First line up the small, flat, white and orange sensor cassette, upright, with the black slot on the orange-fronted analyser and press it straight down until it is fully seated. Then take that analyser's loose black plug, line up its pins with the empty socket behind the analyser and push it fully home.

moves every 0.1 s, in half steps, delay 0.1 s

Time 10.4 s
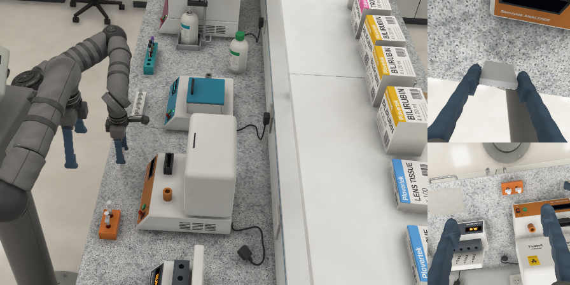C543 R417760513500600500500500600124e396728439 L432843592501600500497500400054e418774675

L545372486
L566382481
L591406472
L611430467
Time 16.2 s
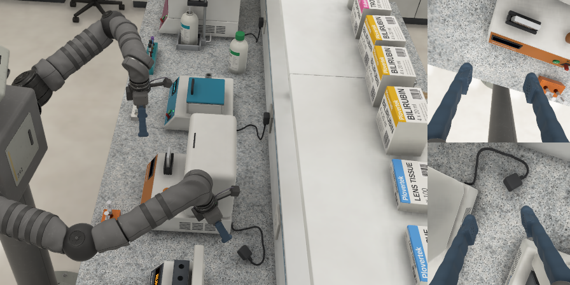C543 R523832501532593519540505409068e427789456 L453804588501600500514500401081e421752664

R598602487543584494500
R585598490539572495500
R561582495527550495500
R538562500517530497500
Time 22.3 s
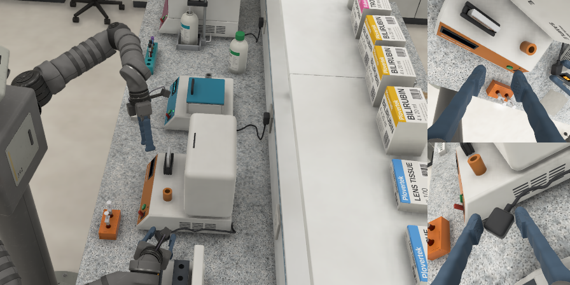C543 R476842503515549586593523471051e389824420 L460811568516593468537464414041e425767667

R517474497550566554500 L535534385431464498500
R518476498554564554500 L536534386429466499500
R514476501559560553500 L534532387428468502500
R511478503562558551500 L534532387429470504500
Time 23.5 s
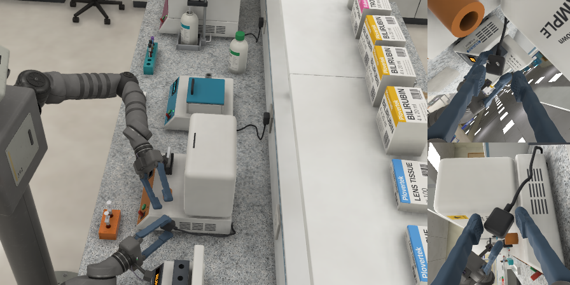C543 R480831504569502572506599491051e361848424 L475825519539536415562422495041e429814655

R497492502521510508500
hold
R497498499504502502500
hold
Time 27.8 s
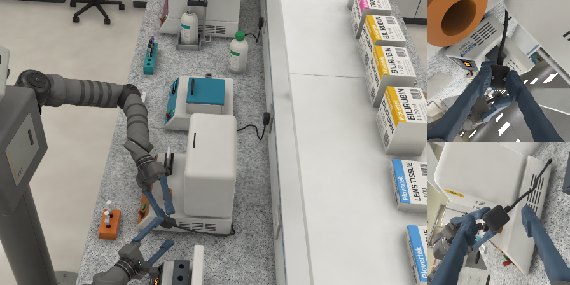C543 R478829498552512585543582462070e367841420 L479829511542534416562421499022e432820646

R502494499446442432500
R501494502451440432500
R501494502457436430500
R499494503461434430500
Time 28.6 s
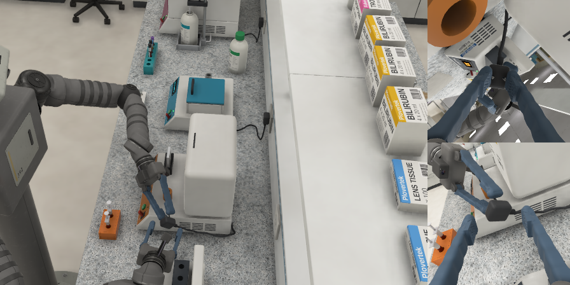C543 R479827498509534594599510487070e393823422 L479829511542534416562421499022e432820646

R500496500491474475500
hold
hold
R500500500
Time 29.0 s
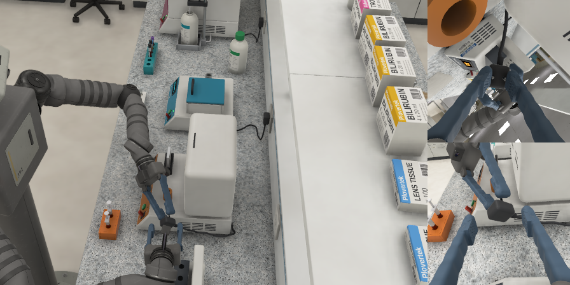C543 R479827498499539592600493504070e399818425 L479829511542534416562421499022e432820646

hold
hold
R500502504500498500500
R501504506502496499500
R504508514505490497500
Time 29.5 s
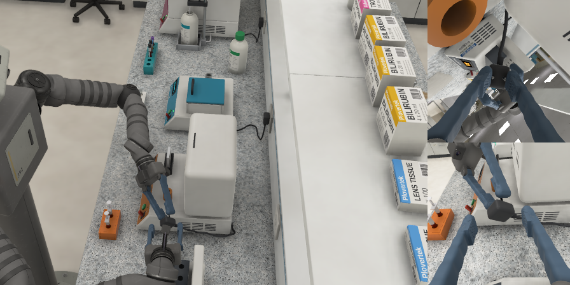C543 R479827499498539592600492505070e399818425 L479829511542534416562421499022e432820646

R505512520508486498500
R505514527510484496500
R503516531508486498500
R502512529
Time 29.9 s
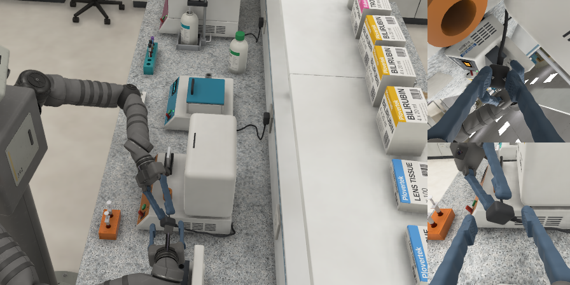C543 R479828501493536593599491511070e402818428 L479829511542534416562421499022e432820646

R500510523503496498460
R501506516502498499460
R498504508500500500460
hold
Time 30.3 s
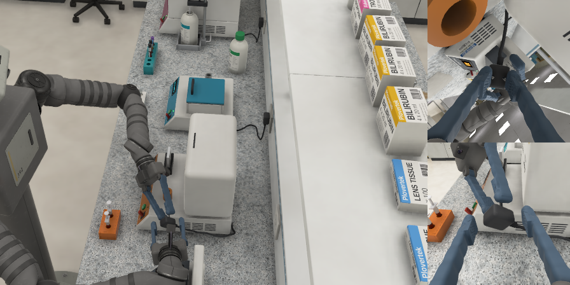C543 R480830505490534593598489515070e405819431 L479829511542534416562421499022e432820646

hold
R500500500500500500460
R500500500500500500490 L500500500500500500518
R500500500500500500490
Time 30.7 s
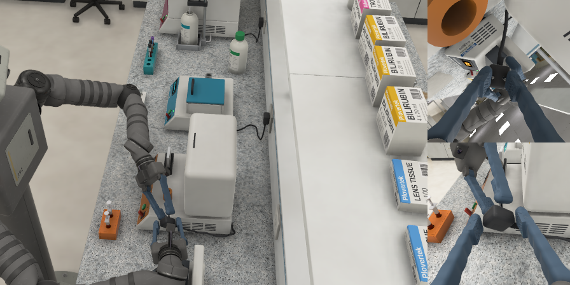C543 R479830506490534593598489515052e404819431 L479829511542534416562421499022e432820646

R500500500500500500490
hold
hold
hold
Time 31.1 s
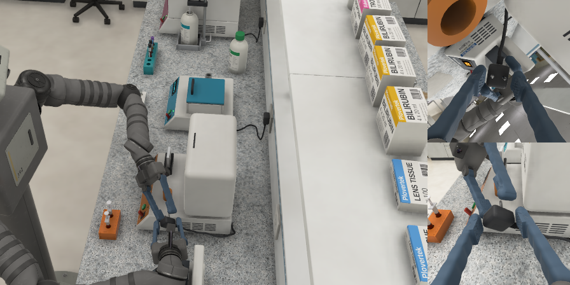C543 R480830506490534593598489515052e405819431 L479829511542534416562421499040e432820646

L499500503
L495496510
R500500500 L488490526
R503500501498504501500 L475478551e480476552
R506502501495510503500 L465468576503500501500e471460574
R514506503488520507500 L460458595508500505500e467436591
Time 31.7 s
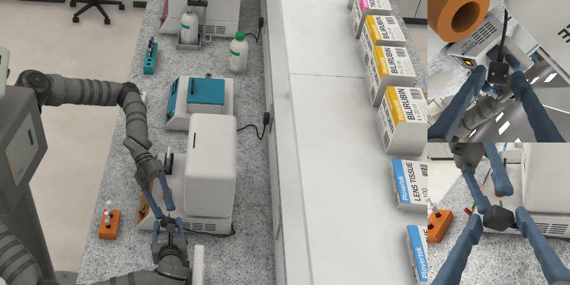C543 R480830506490534593598489514052e405819431 L477828514542534416562421499040e430819649

R522510505484532512500 L460454607517500508500e466414594
R533514508477546516500 L466450613525500513500e469392587
R544516510472560520500 L472448614534500517500
R551518511469570522500e478510483 L474446615539500521500
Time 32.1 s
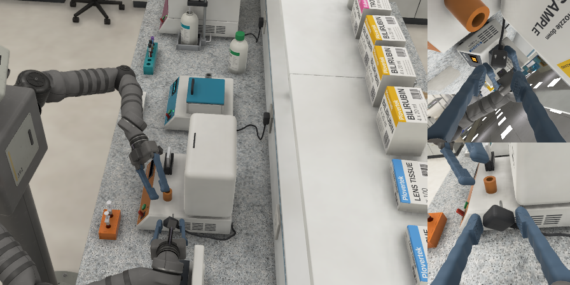C543 R483832507501541591600495501052e402820429 L471821530541541418564423494040e425808663

R560518510469576522500 L478446612541500521500
R566516508473578521500 L477448611541502521500
R573514504477580519500 L478450605540502520500
R583514501482584516500 L481458587534502517500
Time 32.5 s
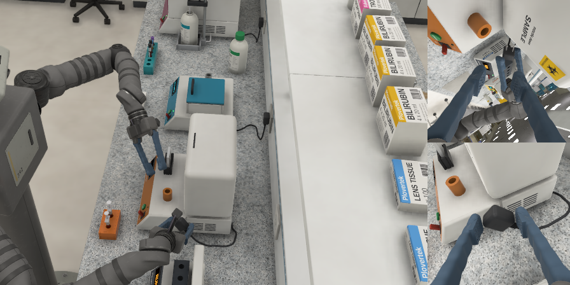C543 R491835508527558577593504464052e400821427 L468813547536560429572433480040e421791672

R592514497487586513500 L485468563525502513500
R605512494493586511500 L491480539515502509500
R614510491500586507500e551504563
R625510489510586505500e553514578 L499496506504500502500
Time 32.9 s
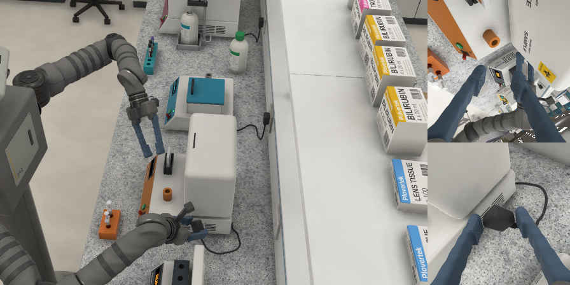C543 R505838508551567554568506427052e404819431 L465807559531573439576442470040e418782675

R634508488519586500500e551512583
R637506493533580496500e548502578
R637504500544574492500e544494571
R627500511555564487500e534508571
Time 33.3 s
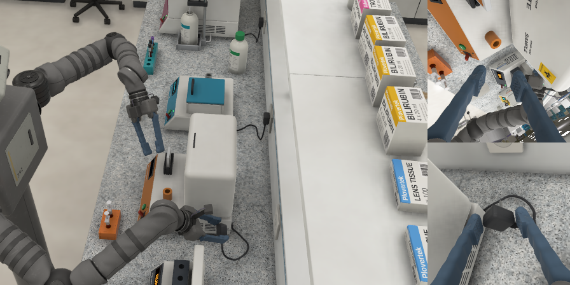C543 R525839507569565532530515406052e412820443 L465807559530574440577444469040e419781674

R614498521565554483500e523530580
R597498532571542482500
R582500538573534481500
R569500540567526482500
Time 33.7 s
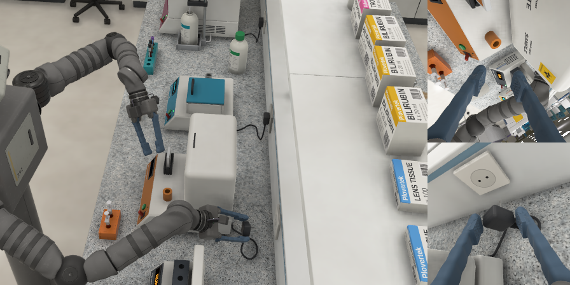C543 R543838510582551528503543410052e417822454 L465807559530574440577444469040e419781674

R557500535557520486500
R546502528539512490500
R535502518
R522502512
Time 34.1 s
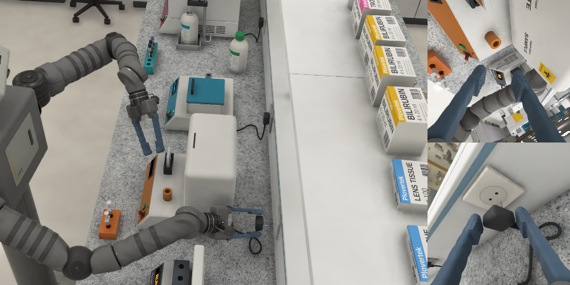C543 R553838515588535531498570428052e418829467 L465807559530574440577444469040e419781674

R513500506504502500500
hold
hold
hold
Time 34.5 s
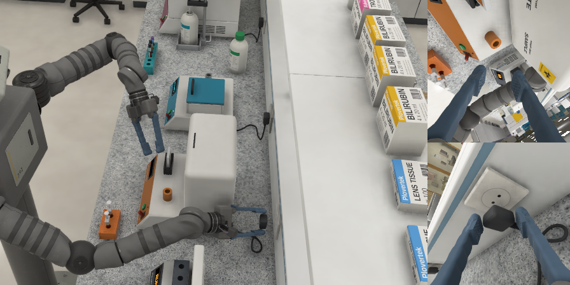C543 R556838517589533532498573431052e419828470 L465807559530574440577444469040e419781674

R500500500
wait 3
R506498499501500497500
R513498499501502494500
R520498497
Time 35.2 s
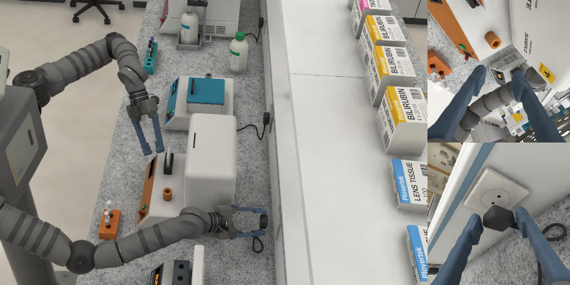C543 R556838517589533532498573431052e419828471 L465807559530574440577444469040e419781674

R521498499
R521498499
R519500500
R513500499
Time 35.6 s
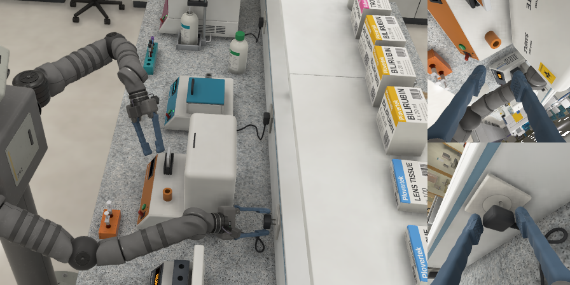C543 R559838517590531531499573432052e420826473 L465807559530574440577444469040e419781674

R509500499
hold
hold
hold
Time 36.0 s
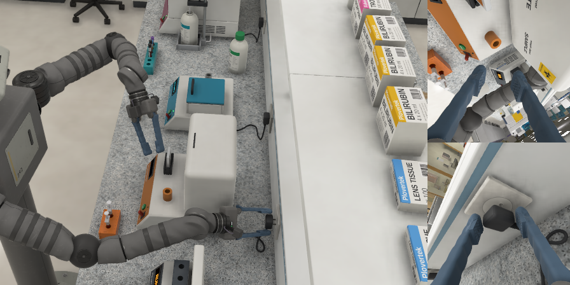C543 R560838517590531531499573432052e421825474 L465807559530574440577444469040e419781674

R512500500
R518500498
R526502500
R531502500
R532502499
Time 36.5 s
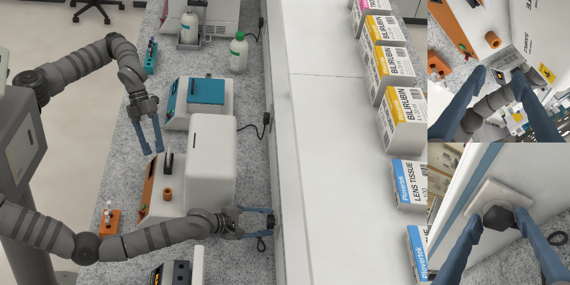C543 R562838517590531531499573432052e423823475 L465807559530574440577444469040e419781674

R534502498
R531500497
hold
hold
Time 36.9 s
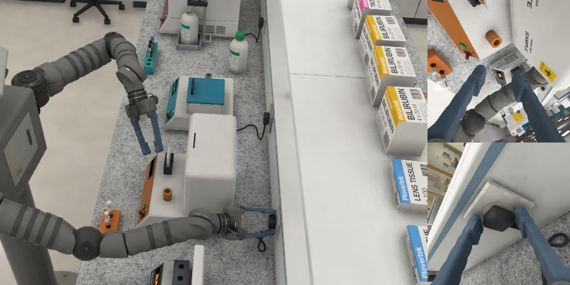C543 R563838517589531532499573432052e424820477 L464806559530574440576444469040e419781674

R507506500500500500500
hold
R506506501
hold
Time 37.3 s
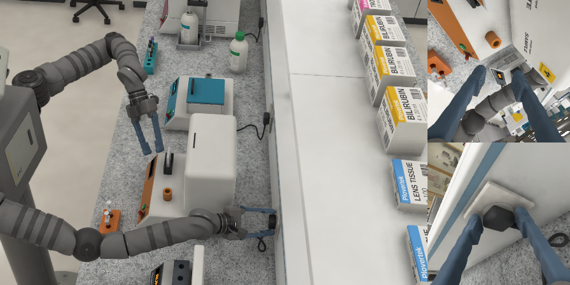C543 R563838517589532532499573432052e424821476 L465807560530574440577444469040e419782675

hold
R504506502
R503504501
R500504500
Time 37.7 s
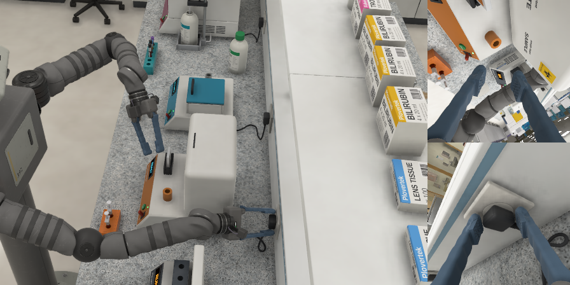C543 R563838517589532532499573432052e424820476 L465807559530574440577444469040e419782674

R498504501
hold
R496502500
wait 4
R494502501500500500517
hold
hold
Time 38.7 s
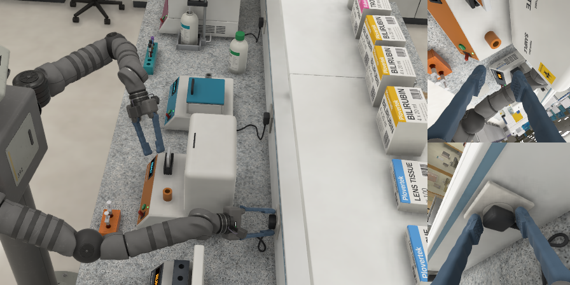C543 R563838517589531532499573432052e423821476 L465807559530574440577444469040e419781674

hold
hold
R501502497
R496500498
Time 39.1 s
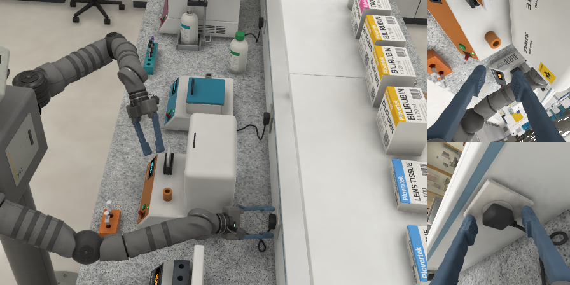C543 R562838517589531532499573432069e423822475 L465807559530574440577444469040e419782674

R485496495
R472486489
R460472485
R455450481
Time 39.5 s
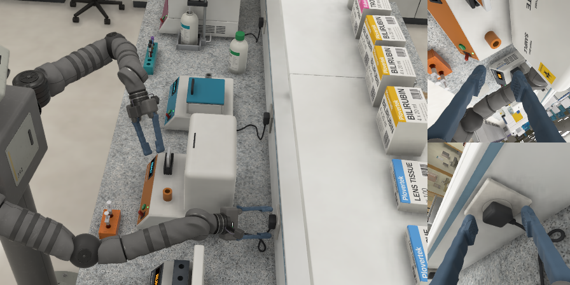C543 R560837516589531532499573432069e422824473 L465807559530574440577444469040e419782674

R453424477
R455408476
R461414479
R472436485
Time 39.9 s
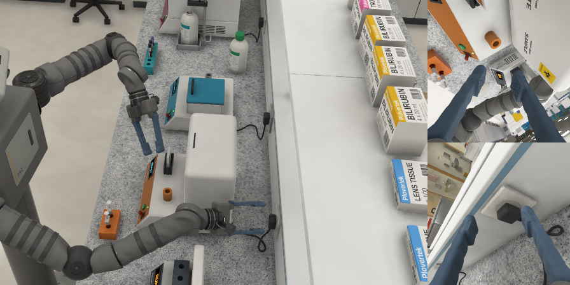C543 R553826512590531532499573432069e419826465 L465807559530574440577444469040e419782674

R485462491
hold
hold
hold
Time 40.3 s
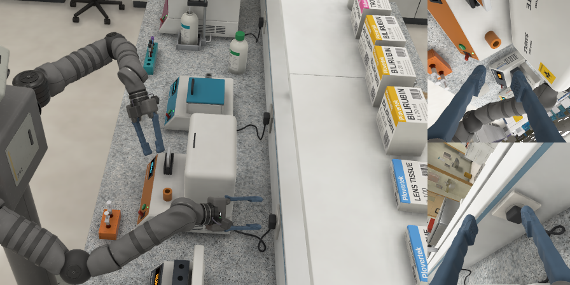C543 R550819511589531532499573432069e418825460 L465807559530574440577444469040e419782674

hold
hold
hold
hold
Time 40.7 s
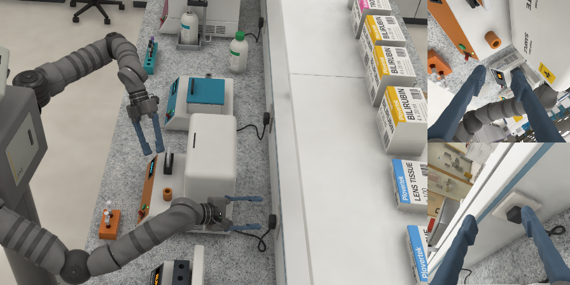C543 R550819511589531532499573432069e418825460 L465807559530574440577444469040e419782674

hold
hold
hold
hold
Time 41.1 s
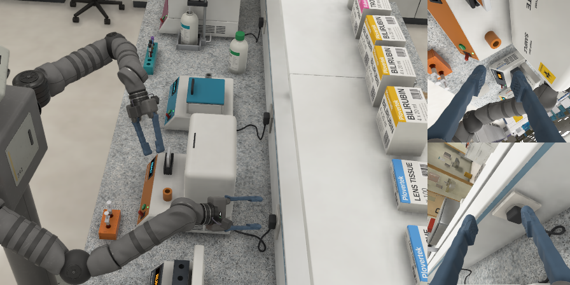C543 R550819511589531532499573432069e418825460 L465807559530574440577444469040e419781674

done
